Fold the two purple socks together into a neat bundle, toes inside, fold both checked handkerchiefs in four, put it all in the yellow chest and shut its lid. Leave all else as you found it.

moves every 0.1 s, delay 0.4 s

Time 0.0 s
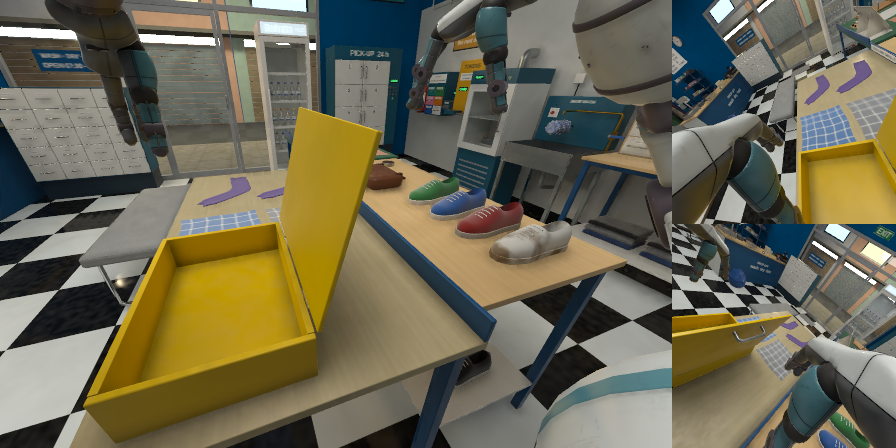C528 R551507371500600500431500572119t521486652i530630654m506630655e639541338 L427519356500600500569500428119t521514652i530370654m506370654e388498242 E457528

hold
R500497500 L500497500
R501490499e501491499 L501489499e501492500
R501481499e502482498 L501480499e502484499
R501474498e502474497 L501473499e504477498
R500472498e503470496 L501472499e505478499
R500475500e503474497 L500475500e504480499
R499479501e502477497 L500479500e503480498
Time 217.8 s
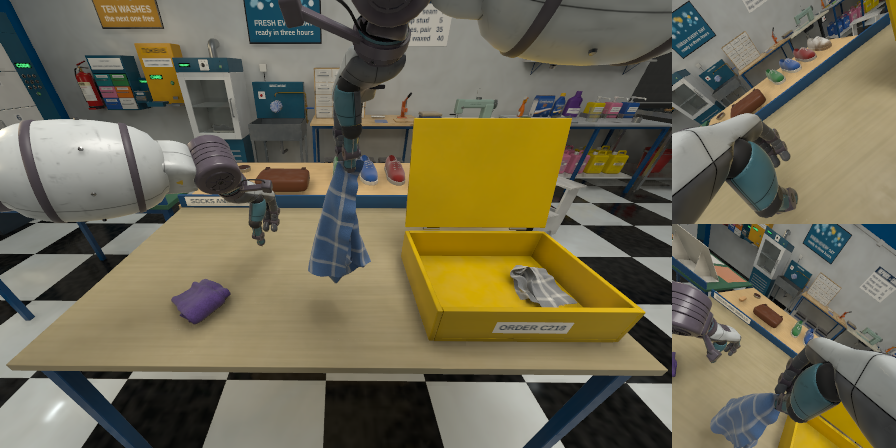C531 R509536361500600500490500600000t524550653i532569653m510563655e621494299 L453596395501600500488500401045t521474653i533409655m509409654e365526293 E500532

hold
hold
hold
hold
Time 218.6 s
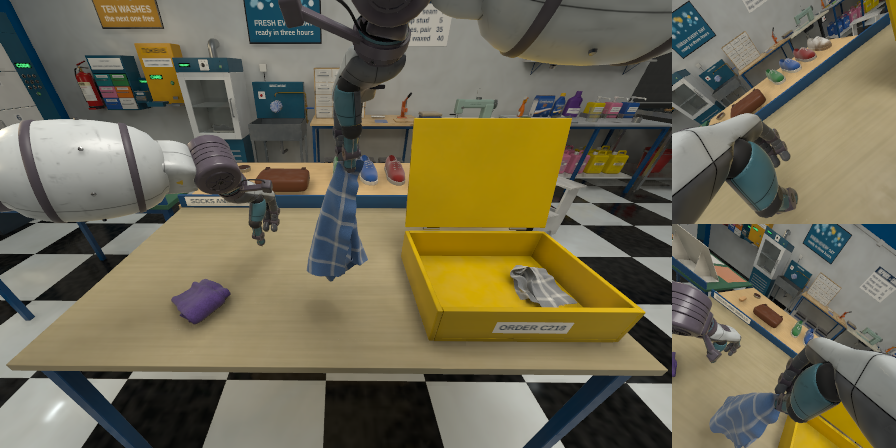C531 R509536361500600500490500600000t524550653i532569653m510563655e621494299 L453596395501600500488500401045t521474653i533409655m509409654e365526293 E500532

hold
hold
hold
hold
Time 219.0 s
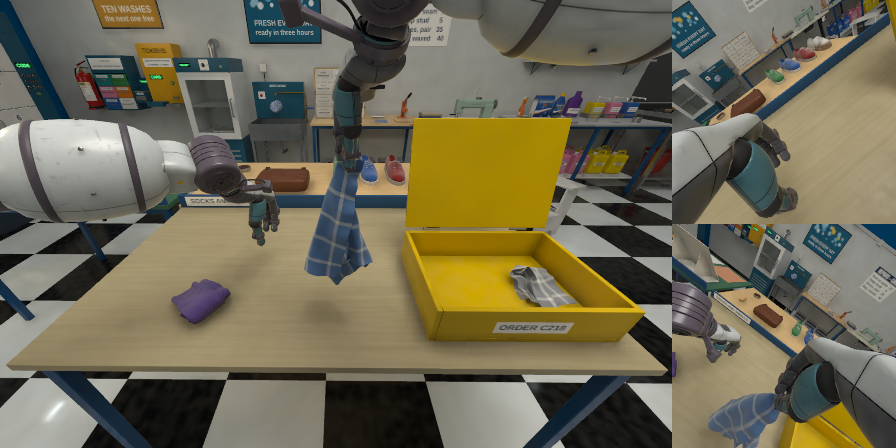C531 R509536361500600500490500600000t524550653i532569653m510563655e621494299 L453596395501600500488500401045t521474653i533409655m509409654e365526293 E500532

hold
hold
hold
hold
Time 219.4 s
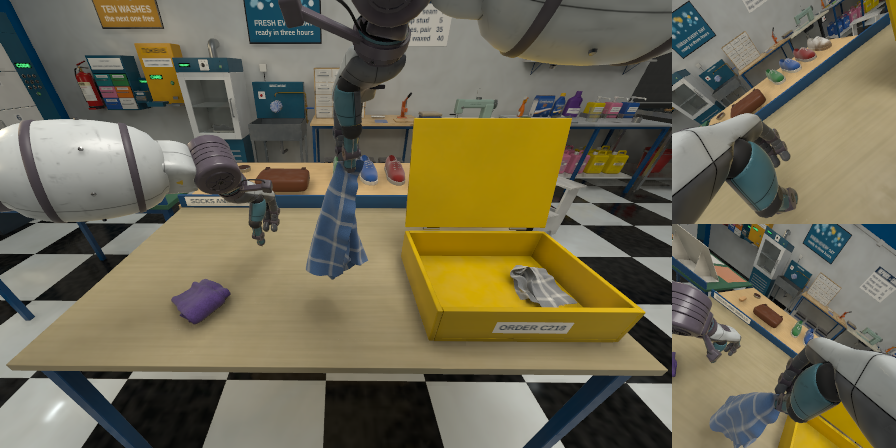C531 R509536361500600500490500600000t524550653i532569653m510563655e621494299 L453596395501600500488500401045t521474653i533409655m509409654e365526293 E500532

hold
hold
hold
hold
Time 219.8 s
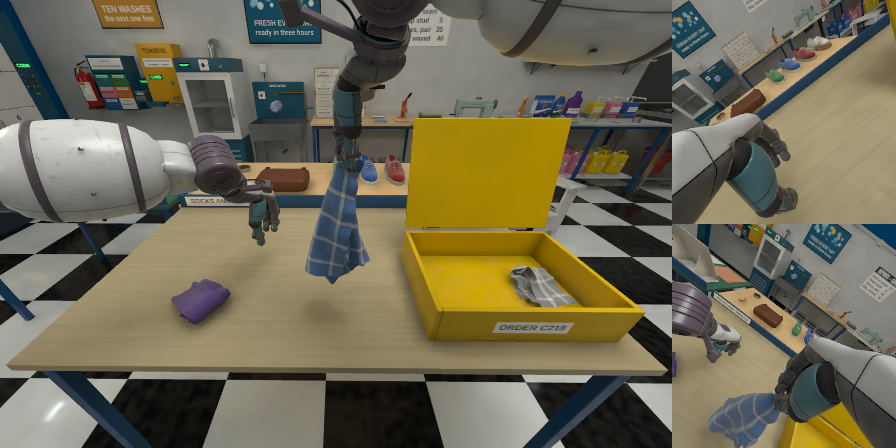C531 R509536361500600500490500600000t524550653i532569653m510563655e621494299 L453596395501600500488500401045t521474653i533409655m509409654e365526293 E500532

hold
hold
hold
hold
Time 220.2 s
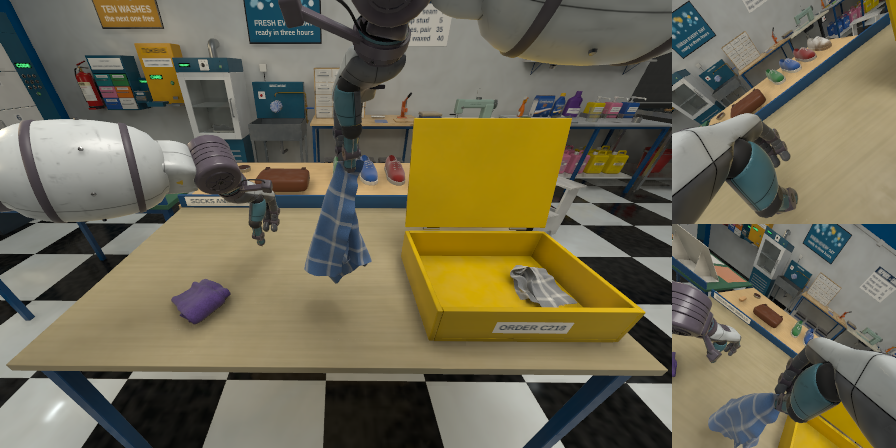C531 R509536361500600500490500600000t524550653i532569653m510563655e621494299 L453596395501600500488500401045t521474653i533409655m509409654e365526293 E500532

hold
hold
hold
hold
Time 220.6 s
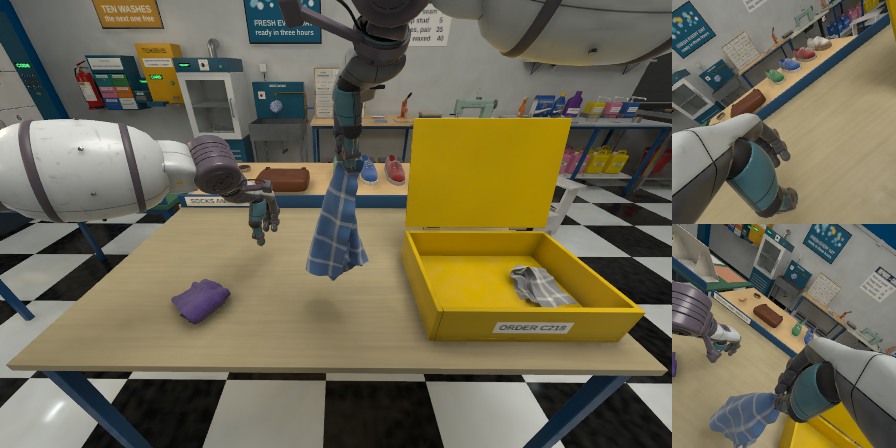C531 R509536361500600500490500600000t524550653i532569653m510563655e621494299 L453596395501600500488500401045t521474653i533409655m509409654e365526293 E500532

hold
hold
hold
hold
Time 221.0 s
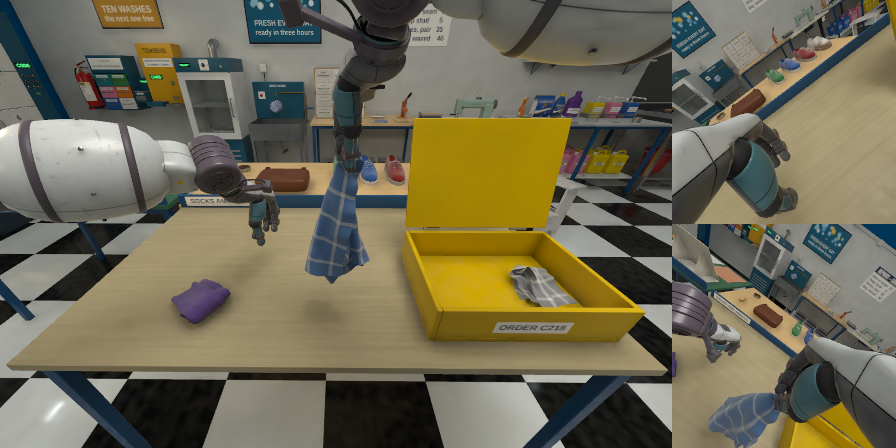C531 R509536361500600500490500600000t524550653i532569653m510563655e621494299 L453596395501600500488500401045t521474653i533409655m509409654e365526293 E500532

hold
hold
hold
hold
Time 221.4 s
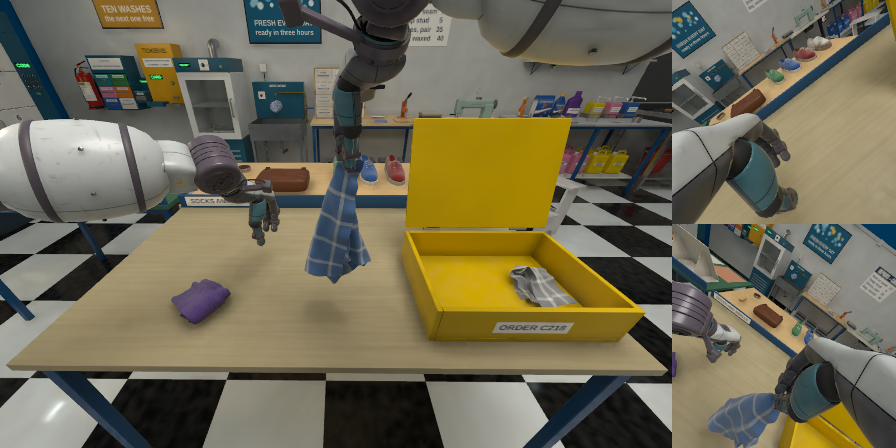C531 R509536361500600500490500600000t524550653i532569653m510563655e621494299 L453596395501600500488500401045t521474653i533409655m509409654e365526293 E500532

hold
hold
hold
hold
